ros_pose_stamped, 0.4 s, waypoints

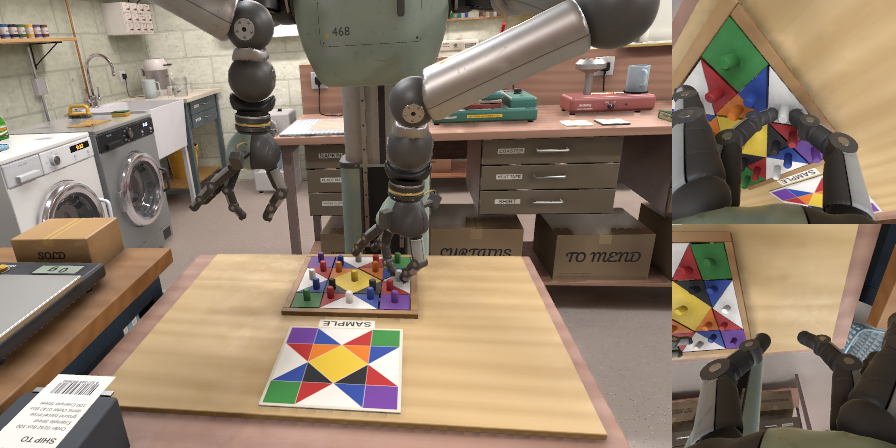R 357 -193 953, 1 -10 -99, 10 -99 10, 29, tips 0 -24 145, 23 102 129, 0 23 147, -23 99 132. L 348 66 837, -6 -9 -99, 66 75 -11, 10, tips 0 14 145, 23 -92 138, 0 -14 147, -23 -96 135. Base. Camera 1147 122 1243, -91 -19 -36, -18 98 -6
right_pose: {position: {x: 0.3573, y: -0.1928, z: 0.9532}, orientation: {x: 0.997, y: 0.050, z: 0.002, w: 0.052}}
right_gripper: {position: 0.0293}
right_thumb: {thumb_x: 0.0000, thumb_y: -0.0242, thumb_z: 0.1451}
right_index: {index_x: 0.0230, index_y: 0.1022, index_z: 0.1291}
right_middle: {middle_x: 0.0000, middle_y: 0.0228, middle_z: 0.1471}
right_ring: {ring_x: -0.0230, ring_y: 0.0993, ring_z: 0.1321}
left_pose: {position: {x: 0.3482, y: 0.0660, z: 0.8373}, orientation: {x: -0.353, y: -0.934, z: 0.052, w: 0.014}}
left_gripper: {position: 0.0099}
left_thumb: {thumb_x: 0.0000, thumb_y: 0.0139, thumb_z: 0.1446}
left_index: {index_x: 0.0230, index_y: -0.0923, index_z: 0.1378}
left_middle: {middle_x: 0.0000, middle_y: -0.0137, middle_z: 0.1466}
left_ring: {ring_x: -0.0230, ring_y: -0.0955, ring_z: 0.1348}
base: {forward: 0.0000, left: 0.0000, turn_left: 0.000}

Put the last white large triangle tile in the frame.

right_pose: {position: {x: 0.3580, y: -0.1934, z: 0.9716}, orientation: {x: 0.997, y: 0.050, z: 0.002, w: 0.053}}
right_gripper: {position: 0.0593}
right_thumb: {thumb_x: 0.0000, thumb_y: -0.0392, thumb_z: 0.1451}
right_index: {index_x: 0.0230, index_y: 0.1023, index_z: 0.1290}
right_middle: {middle_x: 0.0000, middle_y: 0.0379, middle_z: 0.1471}
right_ring: {ring_x: -0.0230, ring_y: 0.1027, ring_z: 0.1286}
left_pose: {position: {x: 0.3481, y: 0.0655, z: 0.8376}, orientation: {x: -0.353, y: -0.934, z: 0.052, w: 0.014}}
left_gripper: {position: 0.0163}
left_thumb: {thumb_x: 0.0000, thumb_y: 0.0184, thumb_z: 0.1445}
left_index: {index_x: 0.0230, index_y: -0.0949, index_z: 0.1365}
left_middle: {middle_x: 0.0000, middle_y: -0.0173, middle_z: 0.1465}
left_ring: {ring_x: -0.0230, ring_y: -0.0939, ring_z: 0.1357}
base: {forward: 0.0002, left: -0.0001, turn_left: 0.000}
